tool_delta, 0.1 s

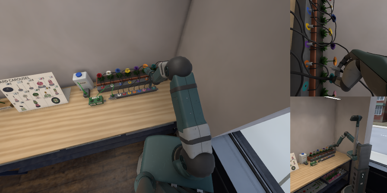R 48 692 715, 29 69 67, -73 -29 62, 1, tips 18 34 106, 19 57 107, 7 45 63. Base. Head 10 57. Camera 893, 0 84 54, 100 0 0

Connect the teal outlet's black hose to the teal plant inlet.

R481489547502481484499t502514492i503486492m500500500 B500500500
